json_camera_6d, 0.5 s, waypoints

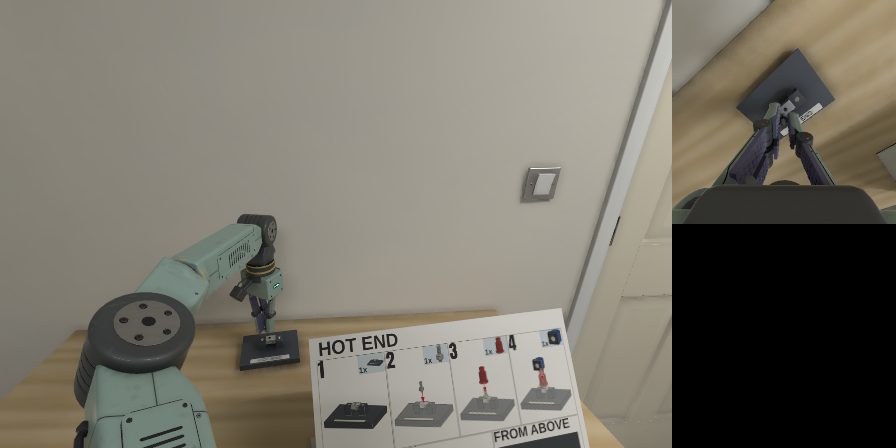R -168 243 746, 1 94 35, 86 17 -48, 9. Base. Camera 1372, 0 -94 -34
{"arm": {"position": [-0.168, 0.243, 0.746], "rotation": [0.513, -0.303, 0.803, 0.858, 0.171, -0.484], "gripper": 0.009}, "base": [0.000, 0.000, 0.000]}

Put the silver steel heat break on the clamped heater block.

{"arm": {"position": [-0.165, 0.254, 0.750], "rotation": [0.515, -0.303, 0.802, 0.857, 0.172, -0.486], "gripper": 0.000}, "base": [0.000, 0.000, 0.000]}
